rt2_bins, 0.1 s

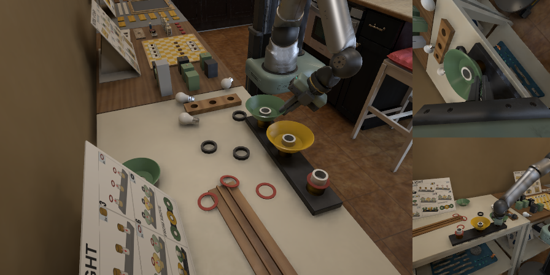R 441 -217 914, -37 -46 -80, 52 61 -59, 4. Base. Camera 1055 -657 1424, -73 21 -65, 30 95 -3

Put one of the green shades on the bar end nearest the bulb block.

0 128 128 126 128 128 128 255 128 128 128
